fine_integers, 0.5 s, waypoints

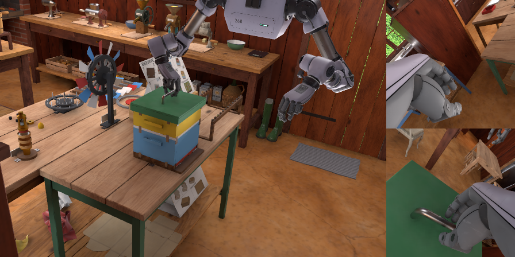R 331 -267 333, 7 -7 -100, 13 99 -6, 28, tips 15 25 124, 22 68 125, 5 67 125, -11 41 64, -27 38 58. L 431 300 406, 9 -6 -99, -87 48 -10, 24, tips 15 -27 124, 22 -67 125, 5 -66 125, -11 -40 66, -27 -38 60. Base. Camera 1705 513 962, -81 -38 -46, -46 88 8
33124,-26694,33341,1912,30607,-1031,2812,1544,2455,12419,2234,6786,12534,500,6749,12513,-1144,4098,6355,-2708,3765,5796,43108,29982,40642,-15783,26597,-1427,2414,1530,-2738,12440,2223,-6672,12523,500,-6632,12523,-1130,-4011,6620,-2704,-3758,5953,0,0,0

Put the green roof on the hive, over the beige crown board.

33016,-26578,34833,1832,30662,-969,2988,1545,2456,12438,2263,6940,12537,500,6921,12513,-1158,4080,6484,-2712,3775,5932,43171,30026,40673,-15783,26596,-1422,2307,1544,-2776,12467,2210,-6677,12521,500,-6597,12520,-1159,-3961,6628,-2730,-3736,5918,11,-49,-4
